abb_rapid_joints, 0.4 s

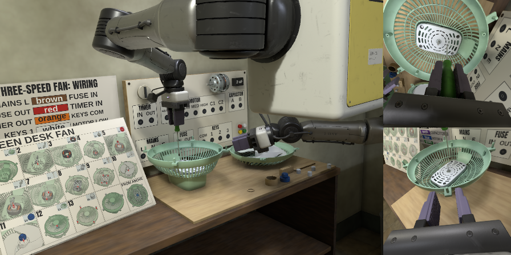R joints -6 43 -29 126 -156 20 9, 411 -159 154, 73 62 -27, 65 -76 0, 30. L joints 94 4 -112 71 102 -71 153, 576 -36 233, 0 0 -100, 100 -2 0, 19. Torso joints 430. Base. Camera -314 591 431, 77 -60 -20, -62 -78 -6
T_ROB_R: MoveAbsJ [-6.4,43.1,-29.0,125.5,-155.9,20.0,9.0], vmax, fine, tool0;
T_ROB_R: g_MoveTo 29.7;
T_ROB_L: MoveAbsJ [94.3,4.0,-111.6,71.2,101.5,-71.4,153.1], vmax, fine, tool0;
T_ROB_L: g_MoveTo 19.4;
Set_torso [429.6];
Set_base [0.0,0.0,0.0];

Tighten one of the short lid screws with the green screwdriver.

T_ROB_R: MoveAbsJ [-8.4,42.3,-27.6,124.1,-152.1,18.0,3.7], vmax, fine, tool0;
T_ROB_L: MoveAbsJ [94.3,4.0,-111.8,71.3,101.5,-71.2,154.8], vmax, fine, tool0;
T_ROB_L: g_MoveTo 11.8;
Set_base [-0.1,0.0,0.0];
